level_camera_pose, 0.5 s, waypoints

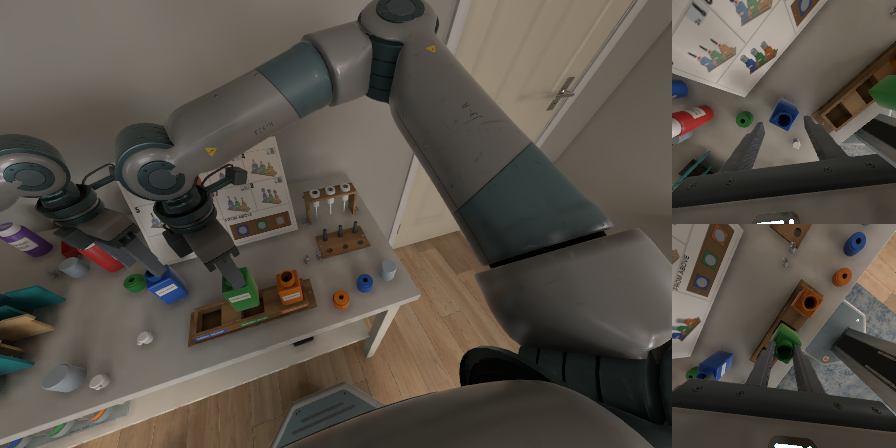R -205 404 227, 0 100 0, 69 0 -72, 33. L -430 439 271, 0 100 0, 96 0 -29, 74. Base. Camera 1383, 1 74 67, 100 -1 0
R449601307500600500569500428033 L393610318500600500596500471074 B500500500

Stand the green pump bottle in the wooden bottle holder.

R449606307500600501569501428028 L393614318
